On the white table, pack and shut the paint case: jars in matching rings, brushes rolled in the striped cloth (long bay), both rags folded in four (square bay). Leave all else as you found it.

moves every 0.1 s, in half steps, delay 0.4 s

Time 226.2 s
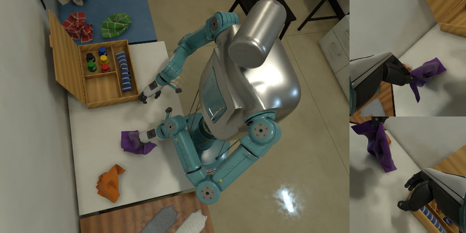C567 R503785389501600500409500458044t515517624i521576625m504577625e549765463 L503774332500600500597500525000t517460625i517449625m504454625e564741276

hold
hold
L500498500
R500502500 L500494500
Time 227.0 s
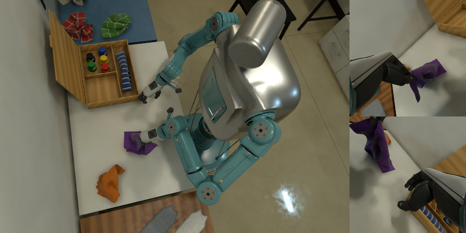C567 R503785389501600500409500458044t515517624i521576625m504577625e549765463 L503773332500600501597500525000t517460625i517449625m504454625e563741276

Re515470506 L500470500499500502500e510482512
Re515468506 L502468501e510478512
Re515464506 L500464500e512474513
Re518460505 L500462500e512472513
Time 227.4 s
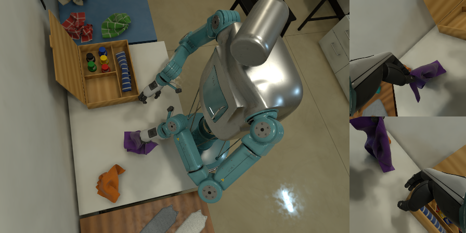C567 R503785389501600500409500459044t515517624i521576625m504577625e552761464 L503769332500600501597500525000t517460625i517449625m504454625e566740279

R500502500e518458503 L500458500e510468512
Re516460502 L500458500e510466512
Re515460501 L500456500e508466512
Re513460501 L500454500e508468514
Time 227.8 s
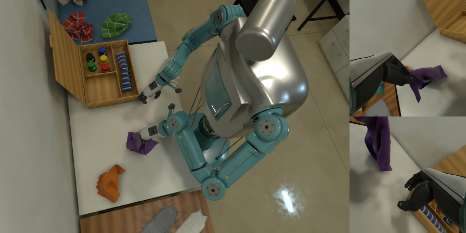C567 R503785389501600500409501459044t515517624i521576625m504577625e555753465 L502761332499600500597501525000t517460625i517449625m504454625e568735282

Re513460499 L500454500e508468514
Re512460496 L500456500e508466514
Re512460496 L500458500e508466512
Re510460495 L500458500e508466512
